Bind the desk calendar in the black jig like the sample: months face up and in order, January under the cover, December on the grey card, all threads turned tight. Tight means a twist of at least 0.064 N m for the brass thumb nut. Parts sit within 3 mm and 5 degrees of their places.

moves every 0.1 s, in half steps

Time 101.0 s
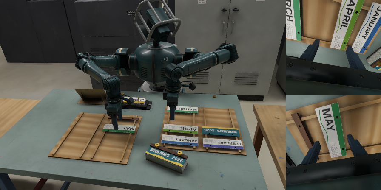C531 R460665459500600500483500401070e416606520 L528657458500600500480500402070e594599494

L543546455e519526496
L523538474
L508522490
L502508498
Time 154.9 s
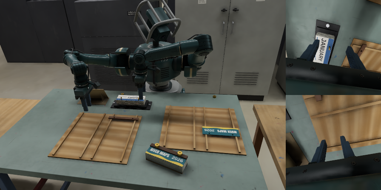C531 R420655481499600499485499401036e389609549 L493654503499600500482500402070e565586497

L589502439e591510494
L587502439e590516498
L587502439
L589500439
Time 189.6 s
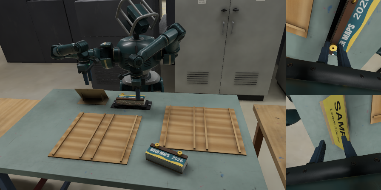C531 R411646537500600500481500402042e356612584 L484660507500600500501500600018e542584552

hold
L500500500500498500500
hold
hold
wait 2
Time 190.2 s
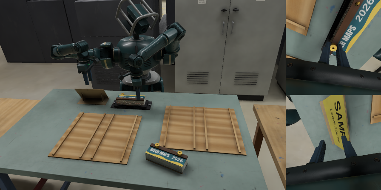C531 R411646537500600500481500402042e356612584 L484660507500600500496500600017e541584553

L500500500500526500500
L500500500500556500500
L500500500500580500500
L500500500498596500500
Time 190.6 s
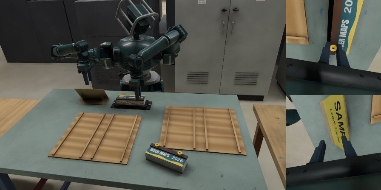C531 R411646537500600500481500402042e356612584 L484660507500600500541500591017e544587551

L500500500498608498500
L502500500498608498500e514520489
L502500498500606500500
L502500498500608500500
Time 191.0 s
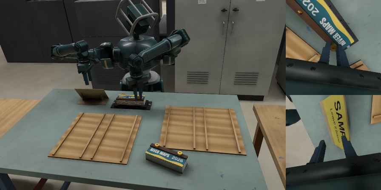C531 R411646537500600500481500402042e356612584 L484660507500600501594500533017e547592547

L502500500498608500500
L500500500496608501500
L500500500498608500500e510518491
L502500500500610498500
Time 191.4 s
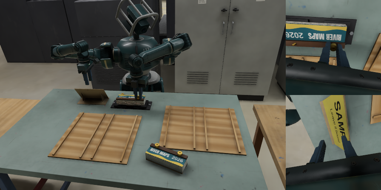C531 R411646537500600500481500402042e356612584 L484660507500600500589500454017e550597545

L502500500498608498500
L502500500498608500500
L502500500500610500500
L502500498500608498500e503516493
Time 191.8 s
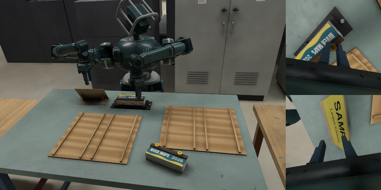C531 R411646537500600500481500402042e356612584 L484660507500600500528500404017e551602543

L500500500498608498500
L502500500498608498500
L502502500500608500500
L502502500500608500500
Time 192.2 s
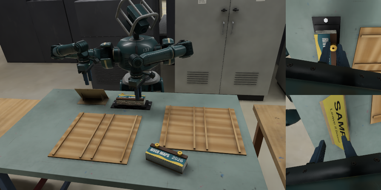C531 R411646537500600500481500402042e356612584 L484660507500600500449500414017e552606541

L502502500498608498500e501512496
L502502500498610498500
L502502500500608498500
L502502500500608498500
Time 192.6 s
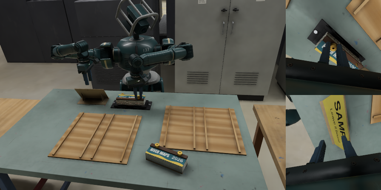C531 R411646537500600500481500402042e356612584 L484660507500600500402500478017e552609540

L502502500500608498500
L502502500500604498500e502508498
L502502500500588500500
L502502500500568500500
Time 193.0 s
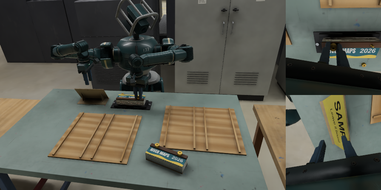C531 R411646537500600500481500402042e356612584 L484660507500600500412500547017e553611539

L502502500500538500500
hold
L502502500500502500500
hold
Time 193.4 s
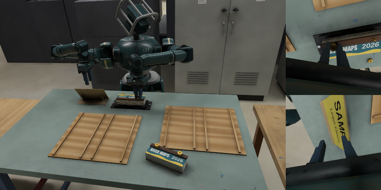C531 R411646537500600500481500402042e356612584 L484660507499600500418500557017e553612539

hold
L502502500500490498511
L502502500500476498500
L502502500500442500500
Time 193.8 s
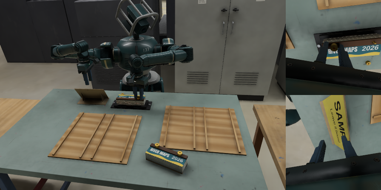C531 R411646537500600500481500402042e356612584 L484661507500600500411500546028e553612539

L500500502500408502500
L500500502502392502500e499484504
L500500500502390502500
L498500500500392500500
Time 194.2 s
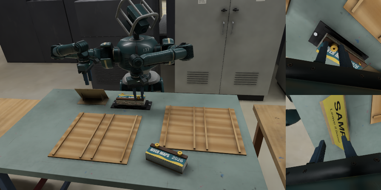C531 R411646537500600500481500402042e356612584 L484661507500600500405500469028e553609540

L498500500500392500500
L498500500502388502500e497480507
L500498500502390502500
L500500500500392500500
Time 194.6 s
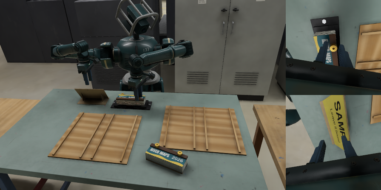C531 R411646537500600500481500402042e356612584 L484660507500600500459500409028e552606541

L500500500500390500500
L500500500500390502500
L500500500500390502500
L498500500502390502500e494476510
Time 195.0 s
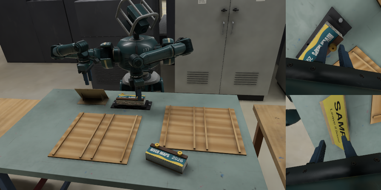C531 R411646537500600500481500402042e356612584 L484661507500600500539500408028e552602542

L500500500502390500500
L500498500500390500500
L500500500500390502500
L500500500502390502500
